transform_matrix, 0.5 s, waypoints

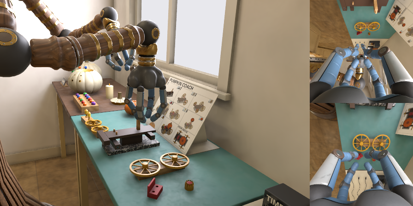R 522 -440 238, 0 0 -100, 76 -65 0, 33, tips 0 -27 179, 26 0 179, 0 26 179, -26 0 179. L 522 -183 382, 3 -71 -70, 68 53 -50, 30, tips 0 25 179, 25 0 179, 0 -25 179, -25 0 179. Base. Camera 196 -1237 546, 39 87 -29, 91 -40 3
right matrix: 0.647 0.763 0.003 0.522 0.763 -0.647 -0.002 -0.440 0.001 0.004 -1.000 0.238; gripper: 0.033; thumb: 0.000 -0.027 0.179; index: 0.026 0.000 0.179; middle: 0.000 0.026 0.179; ring: -0.026 0.000 0.179
left matrix: -0.729 0.683 0.031 0.522 0.466 0.529 -0.709 -0.183 -0.501 -0.503 -0.704 0.382; gripper: 0.030; thumb: 0.000 0.025 0.179; index: 0.025 0.000 0.179; middle: 0.000 -0.025 0.179; ring: -0.025 0.000 0.179
base: 0.000 0.000 0.000

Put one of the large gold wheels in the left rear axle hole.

right matrix: 0.653 0.757 0.003 0.522 0.757 -0.653 -0.001 -0.440 0.001 0.002 -1.000 0.117
left matrix: -0.729 0.683 0.032 0.521 0.465 0.529 -0.710 -0.182 -0.502 -0.503 -0.704 0.260
